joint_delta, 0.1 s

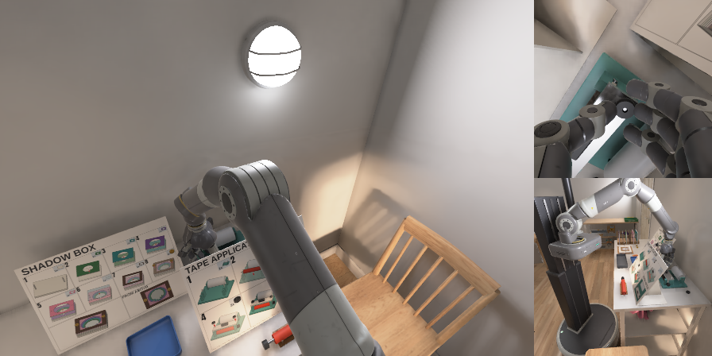R joints -29 56 9 80 -25 52 -32, 583 373 96, 0 0 -100, 48 88 -1, 19, tips 0 -19 175, 30 12 176, 0 23 178, -30 12 175. Torso joints 858. Base. Camera 25 155 938, 77 -1 -64, -1 -100 0

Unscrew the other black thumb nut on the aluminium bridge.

R539510561495432515259485t500510495i500501500m500489497r500500500 B500500500
